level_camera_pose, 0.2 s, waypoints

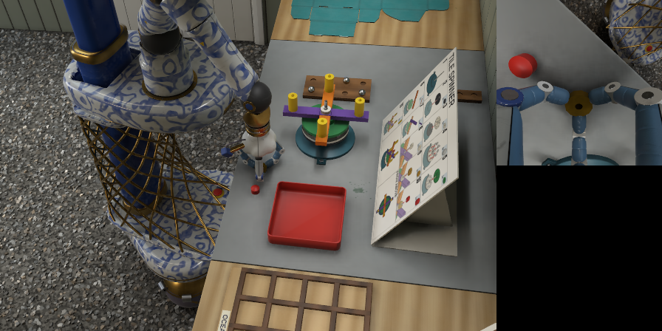R -56 1226 1110, -1 100 0, 4 0 100, 26, tips 0 -22 131, 18 11 132, -18 10 132. Base. Camera 1228, -5 73 68, 100 7 0
R486806527499600500504500600026t500500500i500500500m500500500 B500500500

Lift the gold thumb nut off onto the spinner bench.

R486807527499600500505500600028t500499500i501501500m499501500
